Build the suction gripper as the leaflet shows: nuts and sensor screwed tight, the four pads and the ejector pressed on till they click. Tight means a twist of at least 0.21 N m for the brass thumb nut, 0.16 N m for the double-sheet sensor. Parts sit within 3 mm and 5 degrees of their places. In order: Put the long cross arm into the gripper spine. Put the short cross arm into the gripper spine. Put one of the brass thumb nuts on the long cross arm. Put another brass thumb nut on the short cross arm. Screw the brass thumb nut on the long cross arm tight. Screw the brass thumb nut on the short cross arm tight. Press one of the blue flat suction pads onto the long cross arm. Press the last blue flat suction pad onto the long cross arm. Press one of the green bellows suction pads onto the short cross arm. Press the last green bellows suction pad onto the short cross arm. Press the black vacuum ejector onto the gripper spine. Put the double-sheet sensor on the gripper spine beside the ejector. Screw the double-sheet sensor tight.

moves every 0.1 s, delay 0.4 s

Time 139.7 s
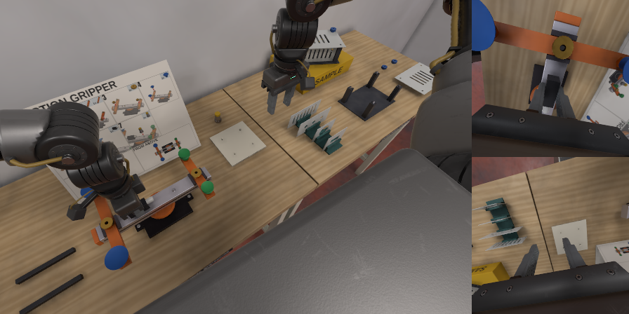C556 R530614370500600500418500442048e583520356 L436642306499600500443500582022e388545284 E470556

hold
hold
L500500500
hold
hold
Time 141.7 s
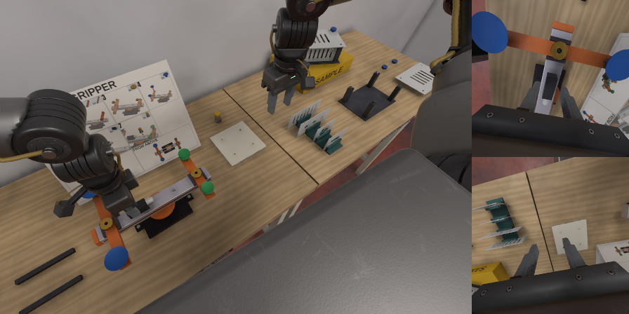C556 R530614370500600500418500442048e584520356 L434634305499600500443500582040e385539281 E470556

L446486475e465491449
L447486476e469493448
L447486476e475492448
L446486476e482486450
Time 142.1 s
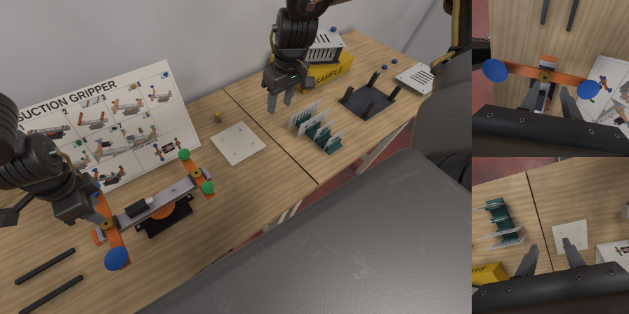C556 R530614370500600500418500442048e584520356 L420627298500600500443500582040e371533266 E470556

L446486476e486485451
L451487478e489492456
L457489480e491498462
L469492486
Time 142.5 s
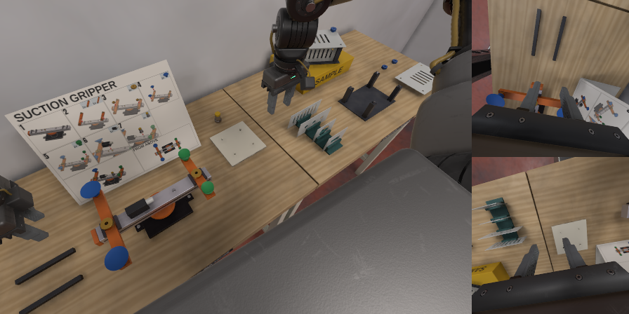C556 R530614370500600500418500442048e584520356 L393621286501600500443500582040e357529243 E470556

L480495492
L490498496
hold
hold
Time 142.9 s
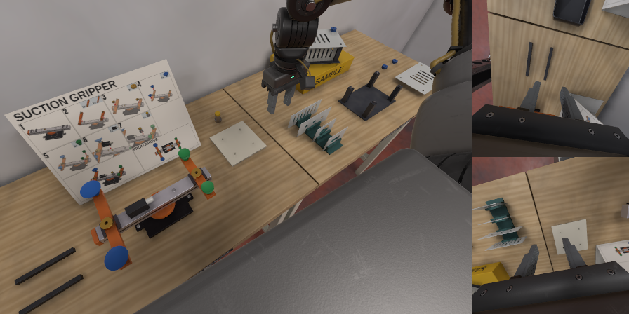C556 R530614370500600500418500442048e584519356 L374615277501600500443500582040e352525223 E470556

hold
hold
B500500508
B500500522
